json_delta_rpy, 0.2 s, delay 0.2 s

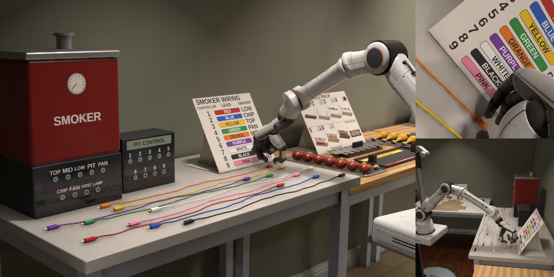R 839 17 24, 7 -25 -97, 96 28 0, 11, tips 24 43 154, 25 90 156, 9 62 105, -14 57 94, -31 55 85. Base. Camera -869 1370 522, 83 -52 -18, -53 -85 0

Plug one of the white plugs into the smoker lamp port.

{"arm": {"position": {"x": 3.5, "y": -0.3, "z": -3.8}, "rotation": {"roll": -0.1, "pitch": -0.1, "yaw": -1.4}, "grip": 0.10}}
